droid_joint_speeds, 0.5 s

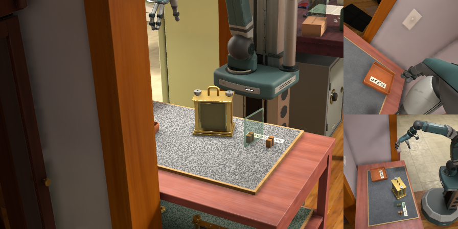R joints -1 3 75 66 0, 566 20 354, 0 0 -100, 100 0 0, 96, tips 15 -12 123, 21 106 124, 4 106 125. Torso joints 479. Base. Camera 1994 1259 897, -68 -59 -43, -64 77 -5

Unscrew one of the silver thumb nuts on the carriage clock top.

[0.01, 0.01, -0.01, 0.00, -0.01, 0.00, 0.000, 0.000, 0.000, 0.000, 0.000, 0.000, 0.000, 0.000, 0.000, 0.000, 0.024, 0.000, 0.042]
